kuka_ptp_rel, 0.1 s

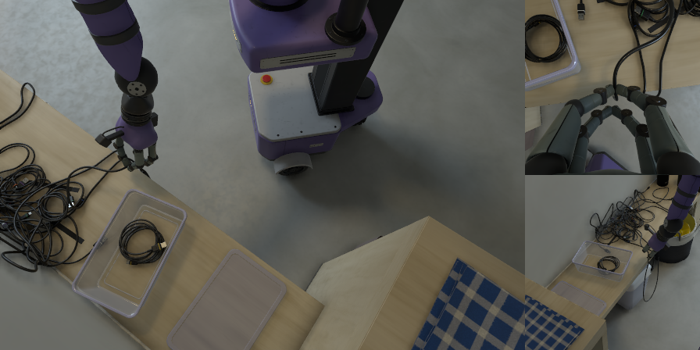R joints -23 55 17 119 28 -21 52, 462 306 58, 33 27 -90, 63 -78 0, 0, tips 18 -3 147, 18 11 147, -18 4 148, -18 -7 148. Torso joints 346. Camera 214 654 787, -7 -34 -94, -99 17 1

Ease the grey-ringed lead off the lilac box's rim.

PTP_REL {A1 -1.28, A2 0.78, A3 -2.73, A4 -3.11, A5 0.34, A6 5.04, A7 -1.96}
